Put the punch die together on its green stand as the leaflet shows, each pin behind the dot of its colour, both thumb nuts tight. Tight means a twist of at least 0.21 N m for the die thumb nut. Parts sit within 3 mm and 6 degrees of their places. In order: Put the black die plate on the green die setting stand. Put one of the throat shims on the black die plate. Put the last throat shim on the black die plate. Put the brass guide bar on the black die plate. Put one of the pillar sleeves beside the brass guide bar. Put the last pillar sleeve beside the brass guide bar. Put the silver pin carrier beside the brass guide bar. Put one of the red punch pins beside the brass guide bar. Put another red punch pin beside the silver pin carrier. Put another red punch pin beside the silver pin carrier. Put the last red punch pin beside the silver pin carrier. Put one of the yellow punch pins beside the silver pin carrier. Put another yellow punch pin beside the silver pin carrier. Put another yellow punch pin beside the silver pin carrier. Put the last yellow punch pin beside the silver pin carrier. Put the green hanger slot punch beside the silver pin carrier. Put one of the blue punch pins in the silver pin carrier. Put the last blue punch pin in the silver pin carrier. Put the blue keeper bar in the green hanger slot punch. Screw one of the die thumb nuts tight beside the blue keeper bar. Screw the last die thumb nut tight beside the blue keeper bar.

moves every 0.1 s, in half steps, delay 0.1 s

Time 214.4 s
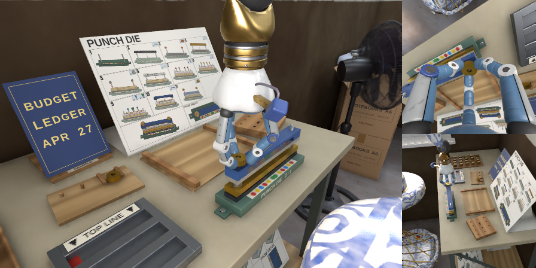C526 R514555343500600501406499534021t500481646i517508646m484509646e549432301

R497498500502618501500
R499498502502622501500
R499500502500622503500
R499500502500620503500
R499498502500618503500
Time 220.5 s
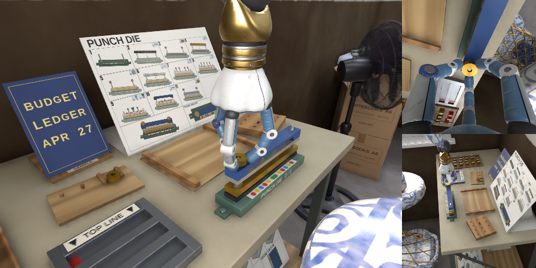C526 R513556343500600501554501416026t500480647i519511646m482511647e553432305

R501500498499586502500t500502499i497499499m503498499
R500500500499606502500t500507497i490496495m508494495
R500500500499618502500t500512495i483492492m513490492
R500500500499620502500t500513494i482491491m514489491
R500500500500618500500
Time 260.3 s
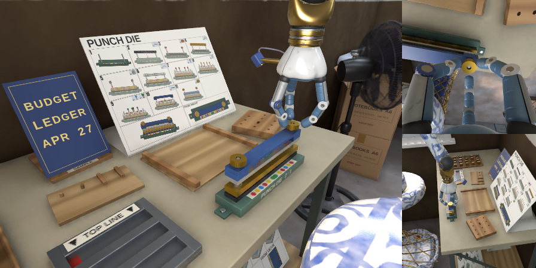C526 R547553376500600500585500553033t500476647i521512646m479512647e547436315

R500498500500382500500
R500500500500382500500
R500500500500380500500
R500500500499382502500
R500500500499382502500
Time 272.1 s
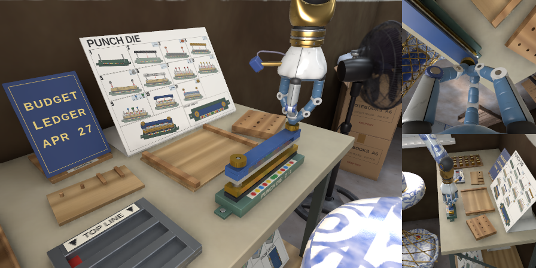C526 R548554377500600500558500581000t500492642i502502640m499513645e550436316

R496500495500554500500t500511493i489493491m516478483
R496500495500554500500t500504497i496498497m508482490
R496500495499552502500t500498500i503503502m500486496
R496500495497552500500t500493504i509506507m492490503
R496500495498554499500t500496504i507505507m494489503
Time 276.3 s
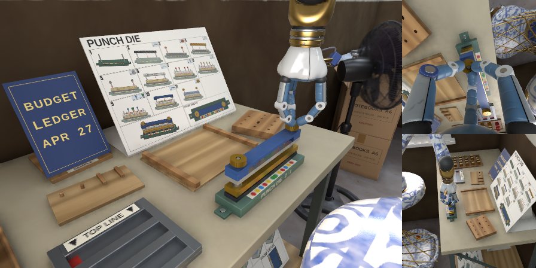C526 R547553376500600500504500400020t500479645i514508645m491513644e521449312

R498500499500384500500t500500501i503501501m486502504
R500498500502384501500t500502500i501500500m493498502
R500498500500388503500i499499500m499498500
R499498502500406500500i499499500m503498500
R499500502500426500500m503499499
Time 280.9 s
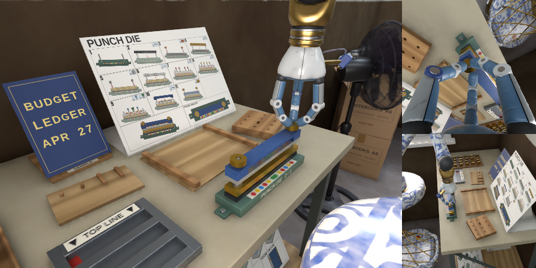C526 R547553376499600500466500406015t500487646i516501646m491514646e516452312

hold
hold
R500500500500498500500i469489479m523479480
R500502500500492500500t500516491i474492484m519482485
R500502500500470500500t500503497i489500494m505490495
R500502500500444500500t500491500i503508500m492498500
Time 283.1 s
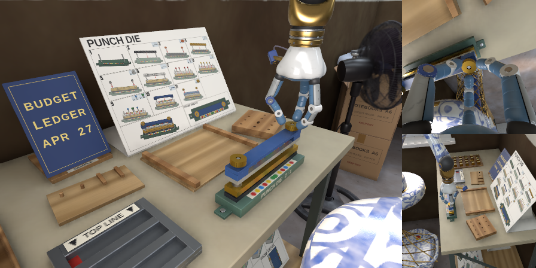C526 R547554376500600500599500487027t500479647i519511646m481511646e537440314

Rt500505500i496498500m504498500
Rt500505500i496497500m504498500
Rt500505500i496497500m504497500
Rt500506500i496497500m504497500
Rt500506500i495497500m505497500
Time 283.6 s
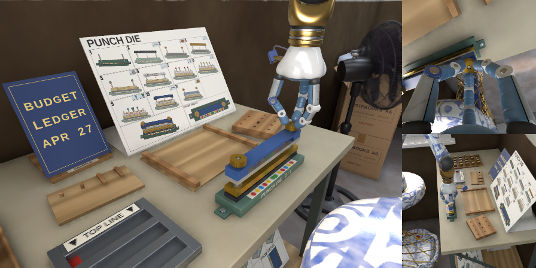C526 R547553376500600500599500487016t500485647i514508647m485509647e537440314

Rt500506499m506497499
R500504500t500501499i499499499m506496499
Rt500507497i492495496m508495496
Rt500516491i481489488m519489488
Rt500524485i472484479m528484478
R500506500500512500500t500526484i469482476m531483476
R500504500500534500500
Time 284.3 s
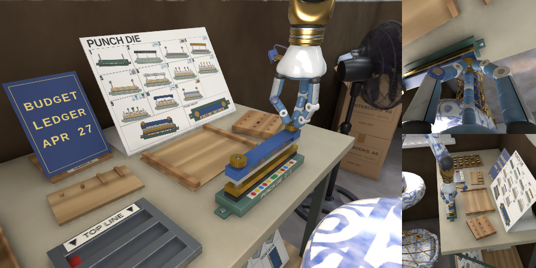C526 R547553376500600500599500487012t500488648i513507648m487507648e537440314

R500504500500548500500i469483476
R500506503500554500500
R500506503500548500500
R502504501500534500500
R502504501500524500500
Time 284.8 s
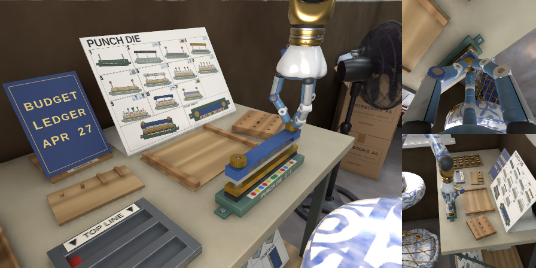C526 R547553376499600500587501451012t500488648i515505648m490510648e533441313

R502504501500520500500
R502504501498520499500
R502504501498520499500
R502504501500520500500
R502504501500520500500
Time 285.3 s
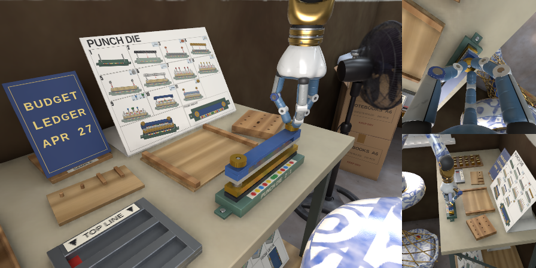C526 R547553376500600500577500436012t500488647i516503648m491511648e531442313

R502504501500520500500
R502504501499518502500
R502504501499518502500
R502504501500520500500
R500504500500528500500
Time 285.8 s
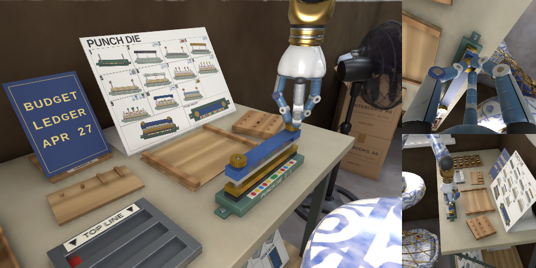C526 R547553376499600500565500424013t500489647i516501647m492513647e529443313

R500504500500542500500e476516499
R503504500500544500500
R503504500500534500500
R504504501498524499500
R506504499498522499500
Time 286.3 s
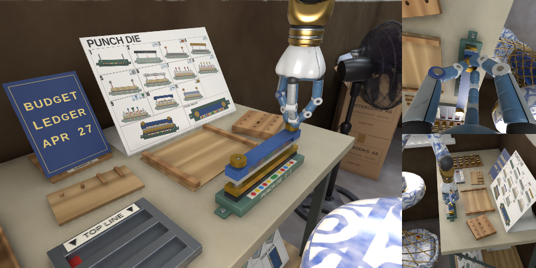C526 R546553376499600501540501409015t500489647i518499647m496516646e525445312

R506504499498522499500
R504504498498520499500
R504504498498528499500
R504504498498542499500
R505504496498552499500
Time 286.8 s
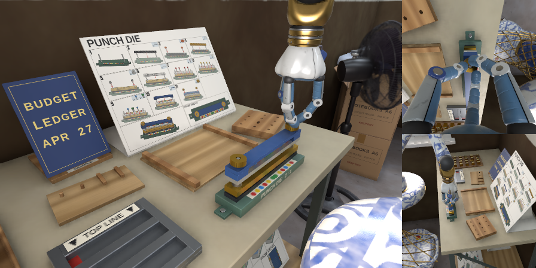C526 R546553377499600501522501402015t500489647i518497647m498517646e523447312

R505502496498556499500
R504502495497556500500
R505502496497554500500i475497484m516471480
R505502494496544499500m507486491e469528502
Rt500521486i474499484
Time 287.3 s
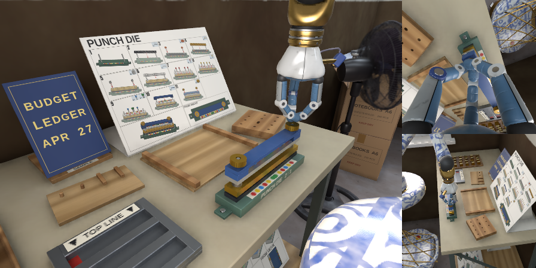C526 R547553378499600501474501403004t500492646i510492642m508504637e518451312

Rt500498501i495511504m488498509
hold
R503502490498502499500
Rt500504498i492508499m498497500
Rt500514493i482501492m511491491
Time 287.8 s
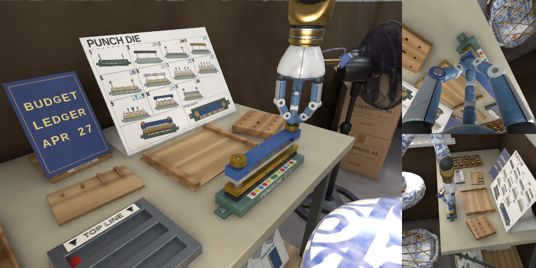C526 R547553377500600501465501406002t500489647i510494645m499503646e515454311

R500500500500500500500t500522487i473496482m520486481
Rt500524485i470493479m523485479
Rt500523485m521485480
hold
Rm516486483
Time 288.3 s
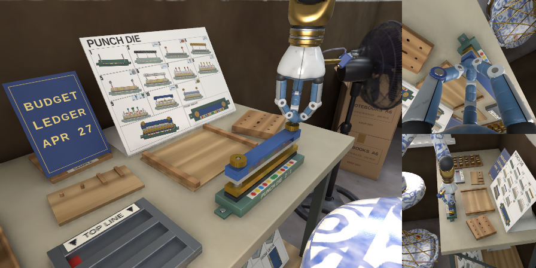C526 R547553377500600501465501406002t500492646i510493644m505502642e515454311

Rt500521486i472494481m515487484
R499498494497496500500t500510492i483500489m503494493
R498496493497488500500t500493498i501511499m484505502
R498496493497474500500t500484500i513518502m473512505
R499498494500456500500t500483502i514517504
R501500498500438500500t500489502i511512503m484507504
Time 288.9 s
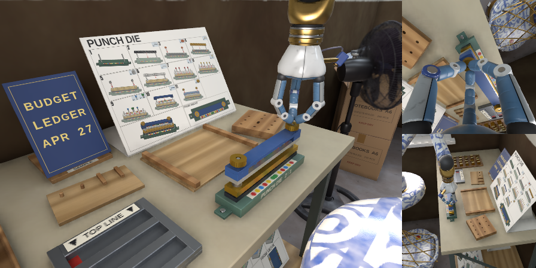C526 R547553376500600500478500402017t500481645i515505644m488509644e516453311

R500500497500424500500
R498498499500414500500m498500501
R500498500500410500500i500501500
R500500500500406500500i499500500
R500500500502408501500
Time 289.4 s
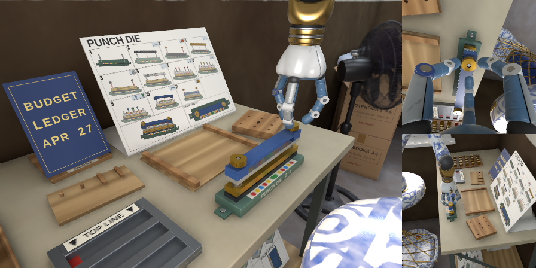C526 R547553376500600500551500414036t500475647i523513646m478513647e524446311

R500500500502406501500t500501500m501499500
R500502500500406500500
R500504500500408500500
R500504500500410500500
R500506500500412500500
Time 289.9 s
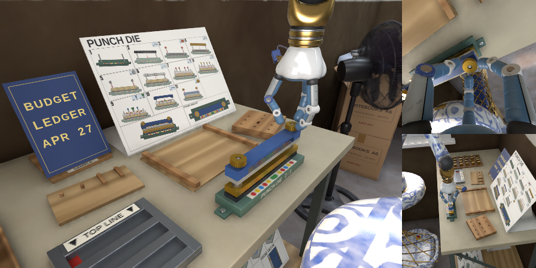C526 R547554376500600500599500484034t500475647i522513646m479512647e535440313

R500508500500422500500
R500506500500440500500
R500506500500456500500
R501504498499472502500
R500502500499486502500
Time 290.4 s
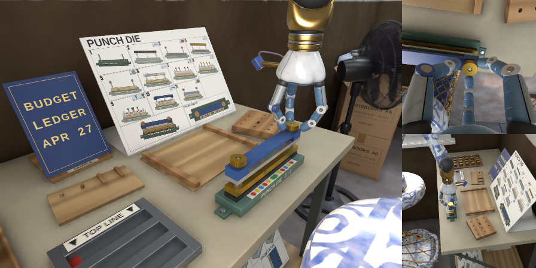C526 R547555376500600500591500541034t500476647i522513646m479512647e540439315

R500500500500494500500
hold
hold
hold
R502502501500502500500t500504500i497498500m504498500
R503504502500504500500t500505500i496498500m505497500
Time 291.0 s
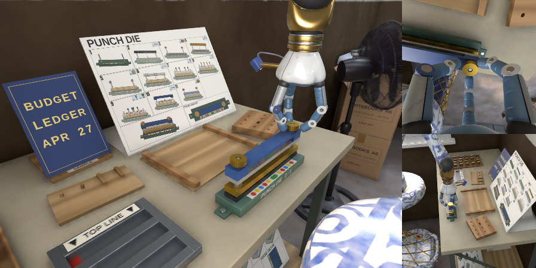C526 R547556376500600500589500545034t500476647i522513646m479512647e541439315

R503502502500504500500t500505500
R502500501500506500500t500505500i496498500m505497500
R500500500500516500500t500501500m501500500
R500500500500528500500t500500499i496498500
R500500500500540500500t500506497i494497497m508495496
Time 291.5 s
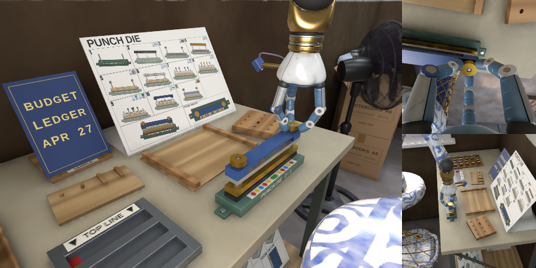C526 R547556376500600500592500539024t500480647i518510647m483510648e540439316

R500502500500550500500t500516493i484491491m518488489e477508498
R500500500500554500500t500519491i480490487m522486486
R502500501500554500500i479492488m520486487
R502500501500552500500t500518491i477493487m519483486
R502498501500554500500t500520490i474494486m521480484
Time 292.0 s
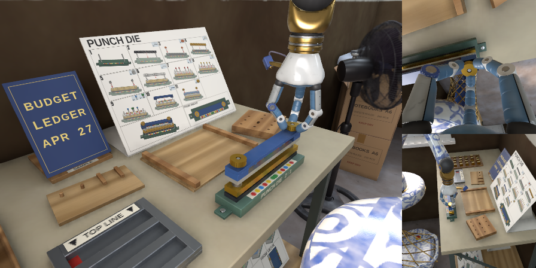C526 R547556376499600500600501496021t500482646i518505645m487512646e535441315

R503498500500554500500t500522489i470494484m522477482
R503498500501554498500t500522488i468496482m521474481
R503498500501554498500i467499482m519472481
R503498500500552500500i467501483m518470481
R503498500500542500500i466502483m517469481
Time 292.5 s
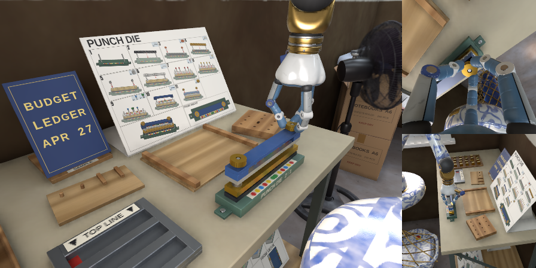C526 R547556376500600501586501449020t500483646i519501645m491515645e530443314

R503498500498528499500i466503483m517468481
R501500498500488500500t501522487i466505483m516467480
Rt501523487i465506483m516466480
Rt501522487i465506483m516465479
Rt501523487i466506483m516465479
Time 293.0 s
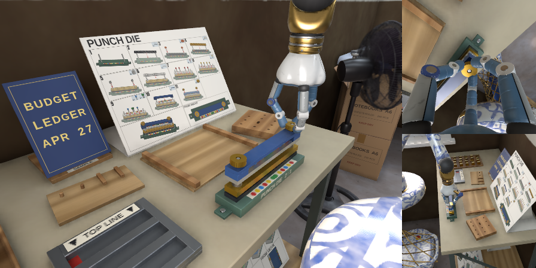C526 R547556376499600501581501441020t500483646i518502645m489514646e530444314

Rt501522488i465507483
Rt501513494i479503492m512479490
R500498497498504499500t500501500i498500500m502498500
Rt500499500i501500500m499500500
Rt500499500i501501500m498500500
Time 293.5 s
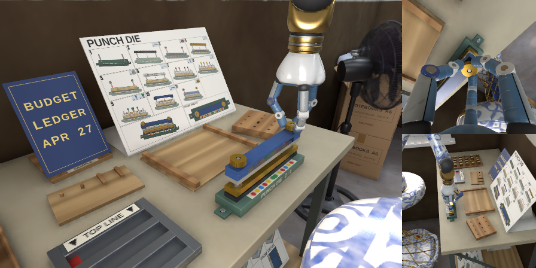C526 R547556376499600500581500441023t500481647i520501646m489516646e529444314

R500496500t500499499i500502499m497500499
R500484500t500498499i500503499
R500466500502500501500t500492499i505508500m490502500
R500448500t500490500i507512501m488501501
R502432501i505509502m490500501
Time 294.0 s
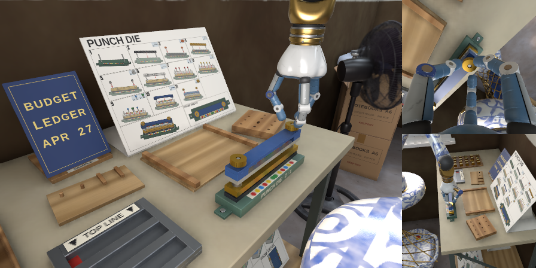C526 R547551376499600501580501440033t500475646i523506645m482516646e530442312

R500424500t500497501i502506501
R500426500m498499500
R500436500i499501500
R500456500m499499500
R500478500
